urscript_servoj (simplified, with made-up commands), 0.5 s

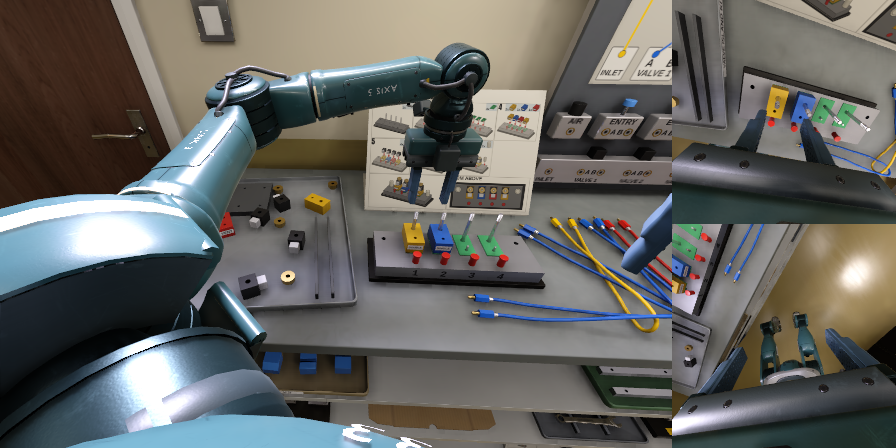R joints 126 25 -89 103 -55 98 -99, 349 -51 1206, 0 0 -100, 0 -100 0, 110. L joints 96 46 -86 87 -86 98 -93, 516 254 1057, 1 0 -100, 71 -71 1, 48. Torso joints 417. Base. Head 46 40. Camera 89 61 1355, 54 55 -64, 72 -70 0
right: servoj([2.1930, 0.4328, -1.5523, 1.7942, -0.9535, 1.7042, -1.7304])
right: rq_move(0)
left: servoj([1.6799, 0.7973, -1.5015, 1.5195, -1.5089, 1.7140, -1.6290])
left: rq_move(143)
set_torso([0.417])
set_base([0.000, 0.000, 0.0000])
set_head([0.7985, 0.6961])

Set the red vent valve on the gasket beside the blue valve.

left: servoj([1.6401, 1.1600, -1.4855, 1.7683, -1.5202, 1.7043, -1.6265])
set_base([0.000, 0.000, -0.0001])
set_head([0.7965, 0.6962])
